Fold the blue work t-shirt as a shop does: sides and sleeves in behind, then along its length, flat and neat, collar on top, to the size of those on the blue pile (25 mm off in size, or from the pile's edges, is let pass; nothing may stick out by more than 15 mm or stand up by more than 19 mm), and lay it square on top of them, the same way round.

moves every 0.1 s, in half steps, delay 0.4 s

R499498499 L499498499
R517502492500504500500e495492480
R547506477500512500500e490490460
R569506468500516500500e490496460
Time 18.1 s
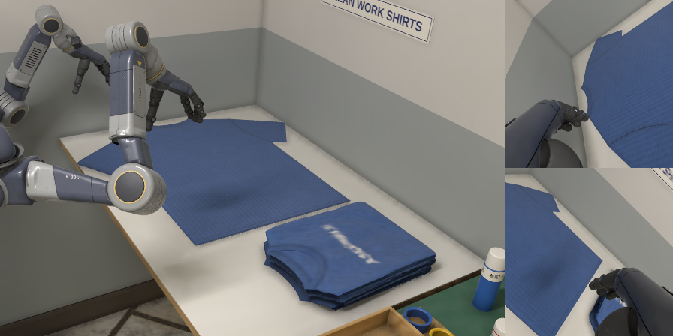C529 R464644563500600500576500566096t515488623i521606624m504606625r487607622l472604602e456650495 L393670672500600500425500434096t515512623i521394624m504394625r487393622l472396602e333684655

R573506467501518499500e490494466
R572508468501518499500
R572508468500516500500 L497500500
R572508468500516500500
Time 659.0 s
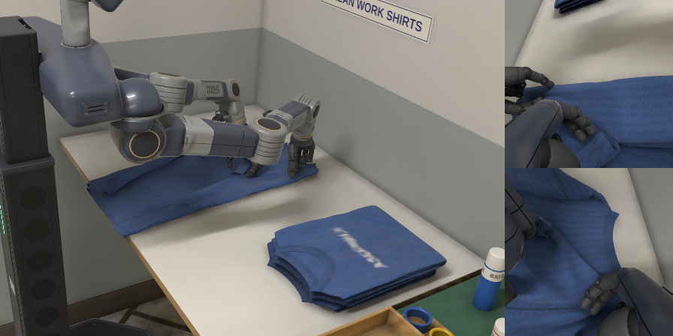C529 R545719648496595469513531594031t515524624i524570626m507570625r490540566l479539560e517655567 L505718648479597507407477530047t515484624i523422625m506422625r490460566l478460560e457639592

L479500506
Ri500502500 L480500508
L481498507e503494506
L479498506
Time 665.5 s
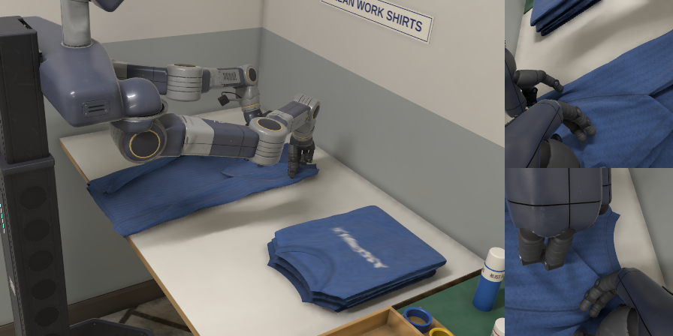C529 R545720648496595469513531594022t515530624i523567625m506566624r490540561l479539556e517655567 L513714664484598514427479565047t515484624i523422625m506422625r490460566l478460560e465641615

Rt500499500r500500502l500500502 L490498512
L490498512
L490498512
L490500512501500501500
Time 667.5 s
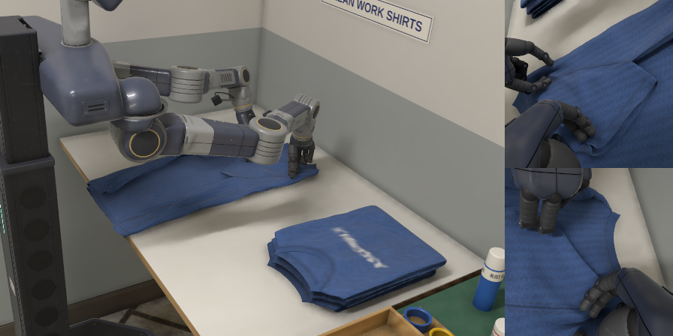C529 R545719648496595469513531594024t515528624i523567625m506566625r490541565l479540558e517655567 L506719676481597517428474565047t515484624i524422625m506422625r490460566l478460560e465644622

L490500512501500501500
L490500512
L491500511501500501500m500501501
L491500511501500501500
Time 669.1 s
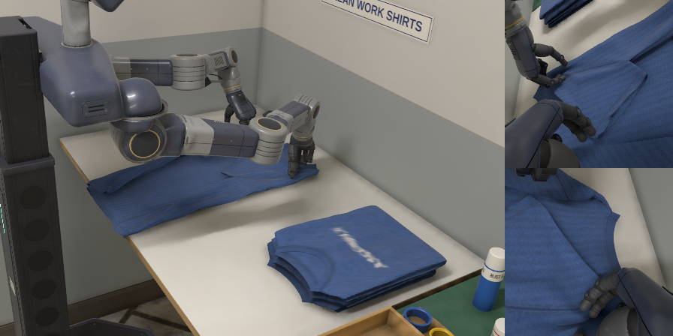C529 R545720648496595469513531594024t515528624i523567625m506566625r490541565l479540558e517655567 L498706684487598512426483565047t515484624i523423625m506422625r490460566l478460560e465637628

L453488520493496493500
L460492519493498493500
L473496512
hold
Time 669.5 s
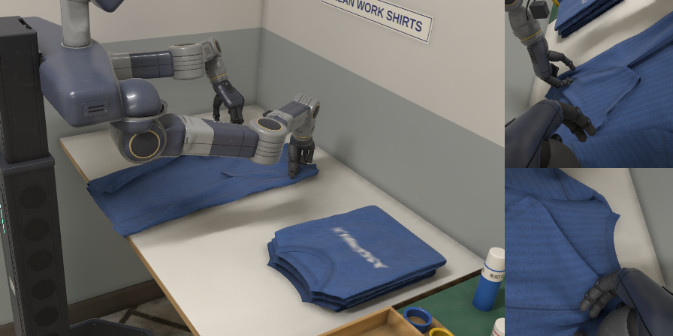C529 R545719648496595469513531594024t515528624i523567625m506566625r490541565l479540558e517655567 L490701689495600505423493563047t515484624i524422625m506422625r490460566l478460560e465632633

hold
hold
R499486499504500499500 L490500501499500499500t500495500i500505500m500505500
R499470499507500499500 L481502507497498497500
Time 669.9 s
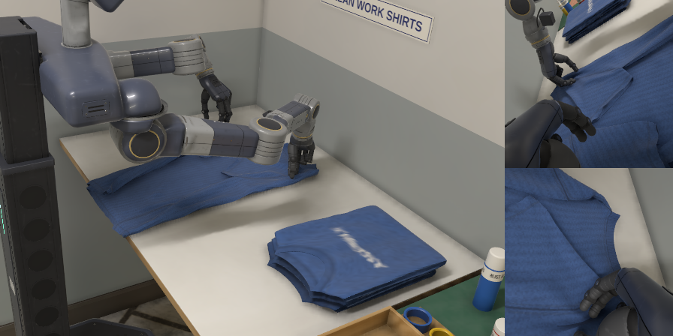C529 R545720648496595469513531594024t515528624i523566625m506566625r490541565l479540558e517655567 L482699692500600500422500562047t515484624i524422625m506422625r490460566l478460560e464631639

R499460499509500497500 L473504509497498497500i500505500
R497458500510500499500t500496500i501503500m500504500r500499501l500500501 L470506509497498497500t500496500i500504500m500505500e496502523
R499458496510502499500 L467508509497498497500t499500500i500501500m500501500e495500527
R496458493511502498500 L466510510496498496500t500491499i499505499m500504499r500500499l501500499e495504527
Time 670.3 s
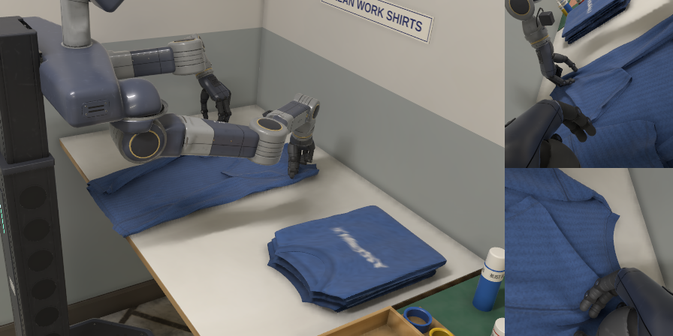C529 R545719648496595470513530594024t515528624i523567625m506566625r490541565l479540558e518655566 L481699692500600500422500562045t515483624i524423625m506423625r490460566l478460560e464631639

R493456484513502499500 L466512510497498494500t500498500i500501500m500501500r500500501l501501500e492496529
R492456477513502499500 L466514510497498494500t501492498i500505499m500504499r500500499l501500499e489488535
R490458469514502498500 L466514507496498496500t500502500i500499500m500499500r500500501l500500501e489494535
R487460463514502498500 L466516507495498494500t500502501m500500501
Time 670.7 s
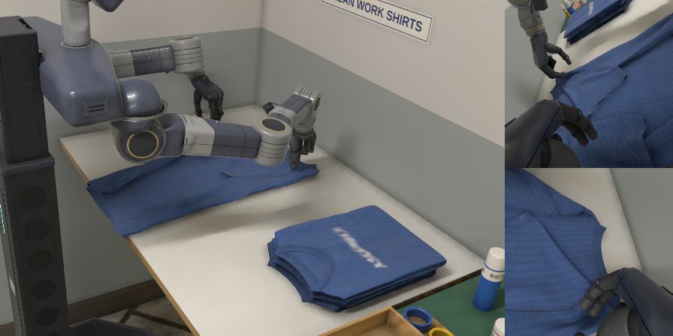C529 R545710648497597477514523596029t515525624i524569625m506569625r490540566l478540559e520652561 L475701695503600497421504561034t515478624i524429625m506429625r490460566l478460560e463631643

R483462456513502499500 L469518508495498491500
R482464451513502499500 L470520506495500491500e488506536
R482468446513502499500 L470524506493500493500e483498541
R482472443511502498500 L473524506493500493500e482502542
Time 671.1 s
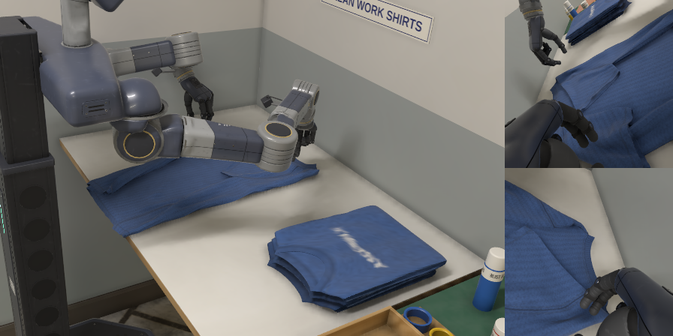C529 R543701644498599487516513598031t515524624i524570625m506570625r490540566l478540559e522651550 L468704697507600495420509559025t515472623i524432625m506431624r490460565l479461559e461630650

R480478444511502498500 L476524504495500491500
R482482446510502499500e485508434 L477522502496500493500
R483486450508502500500e485506446 L483520502496500496500
R484490457506502500500e484508451 L487518501496500496500
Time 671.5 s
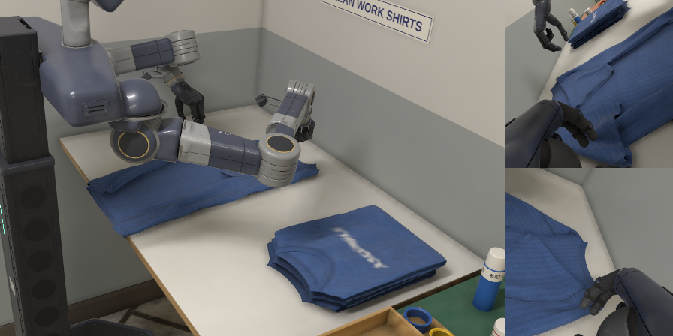C529 R540693634500600497518503598031t515524624i524570625m506570625r490540566l478540559e523651534 L462709698513599490420516558030t515476625i523430625m506430626r490460566l479461560e458631658

R489494474503500500500 L492510500
hold
hold
hold
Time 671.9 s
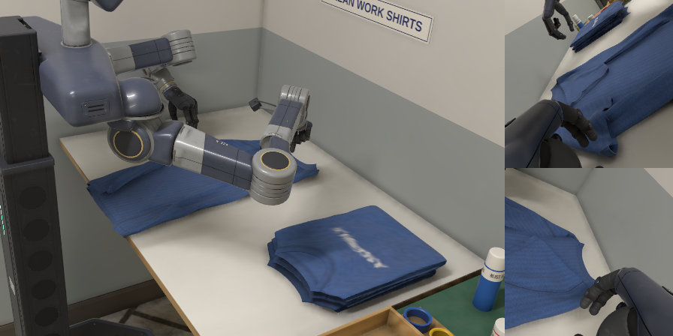C529 R537689623501600505519495598031t515524624i524570625m506570625r490540566l478540559e520653518 L457714699518597486421522557030t515476625i523430625m506430626r490460566l479461560e455634664

L499500499497502497500
L499500499497502494500
L500502497496502493500
L503504494495502491500
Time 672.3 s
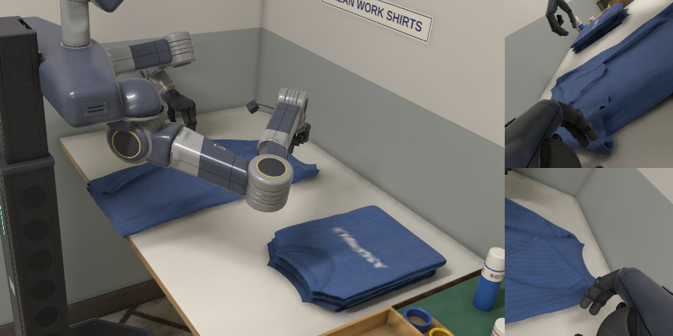C529 R536689619501600507519493598031t515524624i524570625m506570625r490540566l478540559e518654515 L457715699519597486421524557030t515476625i523430625m506430626r490460566l479461560e455636665

L503506492492502491500
L503506492492502491500
L503510492495502491500
L503512494496502493500
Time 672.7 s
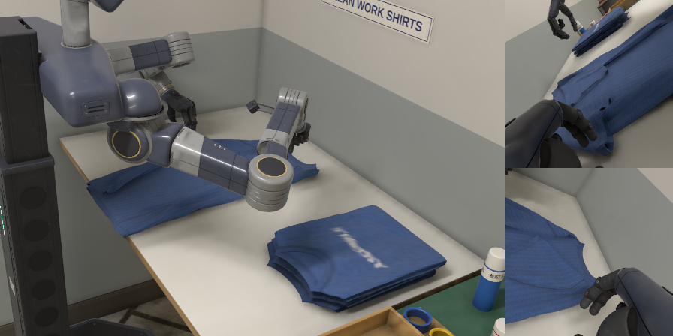C529 R536689619501600506519493598031t515524624i524570625m506570625r490540566l478540559e518654515 L457715698522596483423528558030t515476625i523430625m506430626r490460566l479461560e454636667

L506514495496502496500
L504514493
L502510496
hold
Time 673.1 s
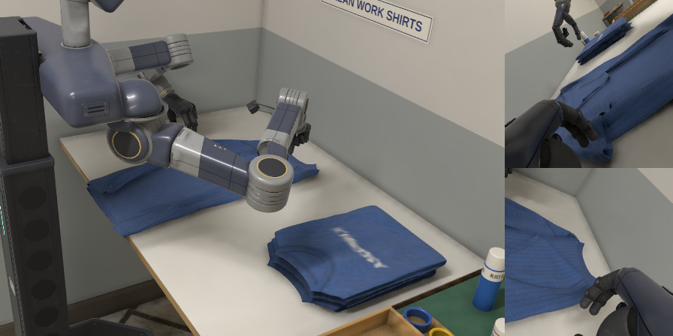C529 R536689619501600507519493598031t515524624i524570625m506570625r490540566l478540559e518654515 L458717696528593478426536557030t515476625i523430625m506430626r490460566l479461560e452639669

Lt500501500
hold
Lt500495500i500502501m500505500
Li500503501m500506500
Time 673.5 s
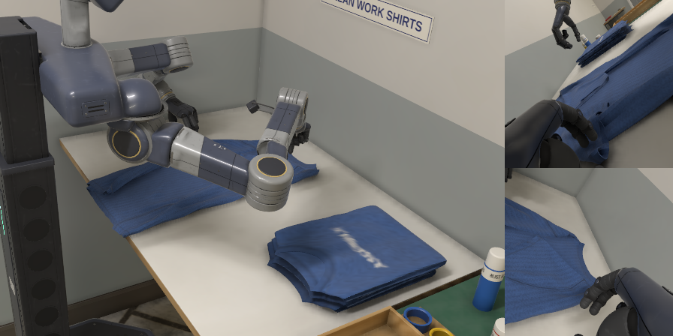C529 R536689620501600506519493598031t515524624i524570625m506570625r490540566l478540559e519654515 L460719695530592476427538557030t515475625i523430625m506430626r490460566l479461560e452641670

L500502497t500495500i500504500m500506500
L502500496500500497500t500495500i500506500m500506500
L502500496499500496500t500496500i500506500m500506500
L503502497496500496500t500496500i500505500m500506500
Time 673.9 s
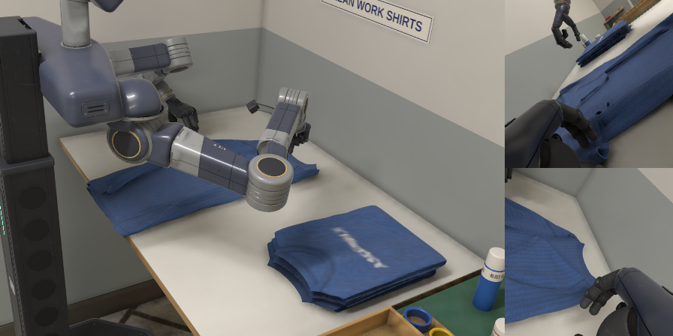C529 R536689619501600506519493598031t515524624i524570625m506570625r490540566l478540559e519654515 L460720695529593476427538557026t515473625i523431626m506433626r490460566l479461560e452641670

L503502497496500496500t500495500i500506500m500506500
L500502497496500496500i500506500m500506500
L500502497495500494500t500496500i500506500m500506500
L500500497t500495500i500507500m500506500
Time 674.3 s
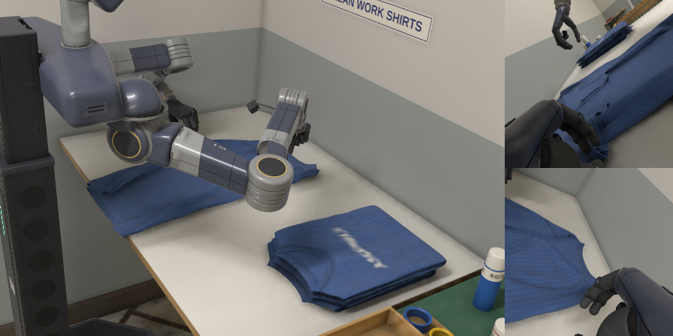C529 R536689619501600506519493598031t515524624i524570625m506570625r490540566l478540559e519654515 L460720695531592475428540557013t515467625i523437626m506440626r490460566l479461560e452641670

L500500497499500496500i500507499m500506499
L503500497t500495500i500507499m500506499e498498504
Lt500493499i500506498e497496503
Lt501483494i498508497m499510495r500500499l500500498
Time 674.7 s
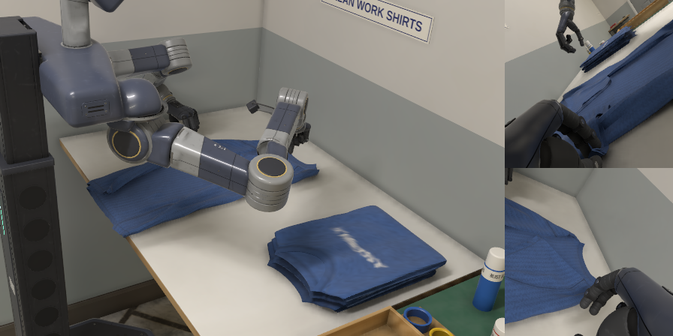C529 R536689619501600507519493598031t515524624i524570625m506570625r490540566l478540559e519654515 L461720694534590472430544555002t515463625i523444626m506447626r490460566l479461560e451643671

Lt503468486i495515494m497517490r500500497
Lt505458476i493520490m496523485l501500497
Lr500500497
Li496521490r500500497l501499497
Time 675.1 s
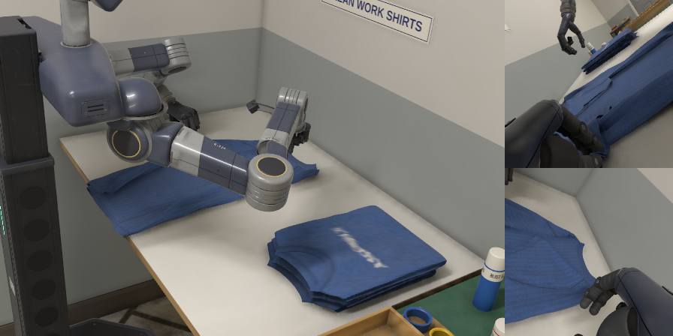C529 R536689619501600506519493598031t515524624i524570625m506570625r490540566l478540559e518653515 L462720694536589472430545555000t515462626i525449626m507449628r490460566l479461560e451642672

hold
L499492499r500500497l500500498
L500486500501498501500r500499497l500500498
L501480501503498503500t505459477l500500498
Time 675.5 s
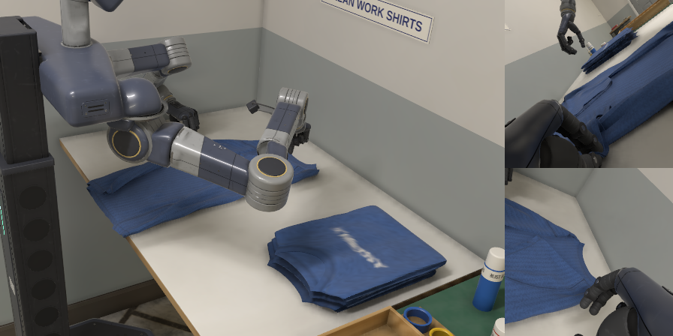C529 R536689619501600506519493598031t515524624i524570625m506570625r490540566l478540559e518654515 L462720694536589472430545555000t516460625i524450626m507449627r490460563l479461557e451642672

L503476503503498503500r500499497l500499498
L504474504503498503500l500499498
L504474504r500499498l500499498
L507474504500498503500
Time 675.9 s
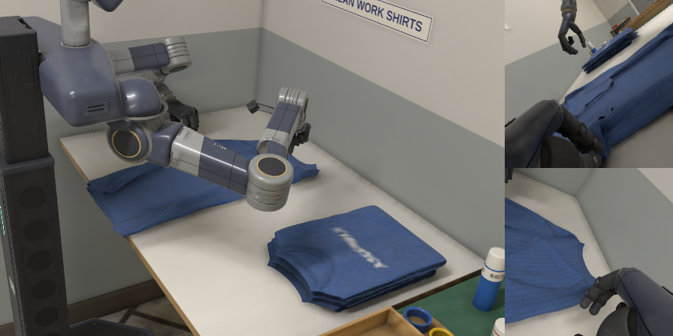C529 R536689620501600506519493598031t515524624i524570625m506570625r490540566l478540559e518654515 L462719694535590473429544555000t516460625i524450626m507450627r490460559l479460554e451641671

L507474504r500499499l500499499
L507476504501498501500r500499499e499480499
L507478504
L507482504r500499499
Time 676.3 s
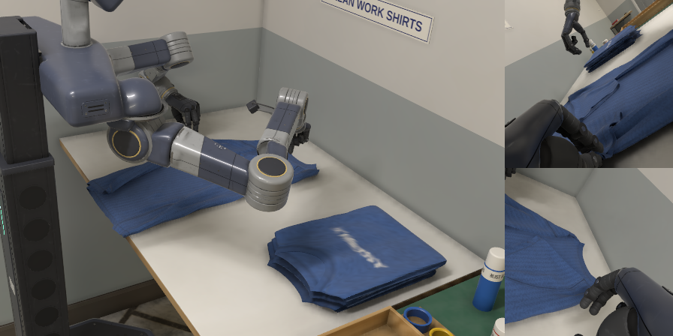C529 R536689619501600506519493598031t515524624i524570625m506570625r490540566l478540559e518654515 L463713695534591475428542555000t516460625i525450626m507449627r490459557l478459552e452637669

L504484504
L501490501
hold
hold
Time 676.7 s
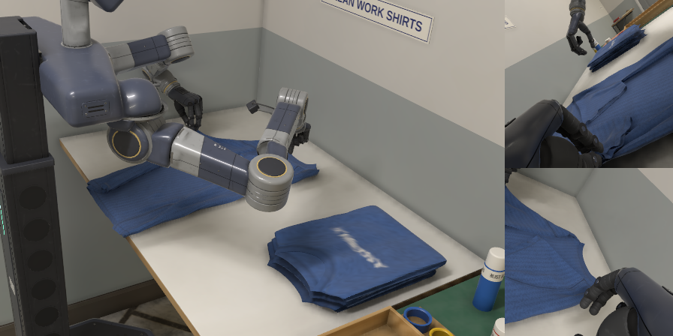C529 R536689619501600506519493598031t515524624i524570625m506570625r490540566l478540559e518654515 L465709696533591475427541554000t516460625i525450626m507449627r490458556l478458551e453633668

L494510497503500503500
L490520493504500504500
L488524490504502504500
L488526490505502506500
L489524491507502510500
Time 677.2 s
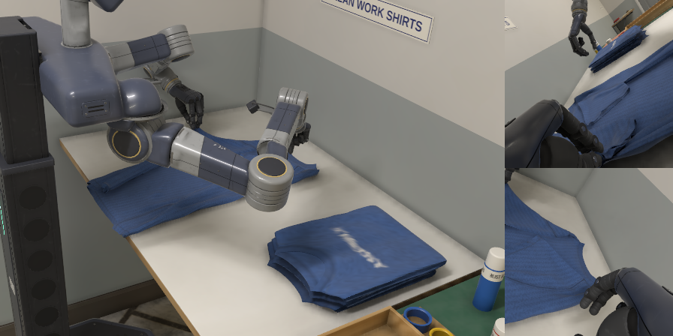C529 R536689619501600506519493598031t515524624i524570625m506570625r490540566l478540559e518654515 L466707697533591475427541554000t516460625i525450626m507449627r490457556l478458551e453632668

L492520494508502512500
L495518494510502510500e507502487
L496516493510502510500
L497512494508502512500
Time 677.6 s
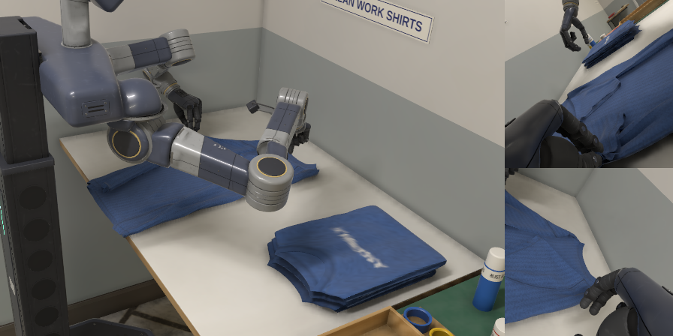C529 R536689619501600506519493598031t515524624i524570625m506570625r490540566l478540559e518654515 L464712695529593478426536556000t516460625i525450626m507449627r490457556l478458551e454635666

L496510496508500512500
L497506497508500509500
L499502499505502506500
L499500499503502503500
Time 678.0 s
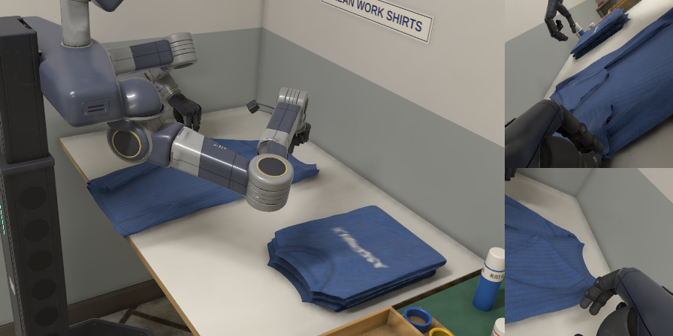C529 R536689619501600506519493598031t515524624i524570625m506570625r490540566l478540559e518653515 L462717694521596484424526559000t516460625i525450626m507449627r490457556l478458551e456635662

L499500499501500501500
hold
hold
Lt505460478
